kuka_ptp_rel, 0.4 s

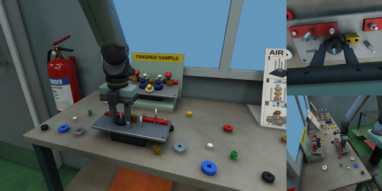R joints -14 32 -6 113 4 36 6, 502 76 64, 0 -1 -100, -1 -100 1, 38. Torso joints 505. Base. Camera 92 -137 345, 87 29 -39, 31 -95 -1

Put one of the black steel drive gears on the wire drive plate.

PTP_REL {A1 0.01, A2 -0.01, A3 0.00, A4 -0.01, A5 0.00, A6 -0.05, A7 0.00}
GRIP(53.4)
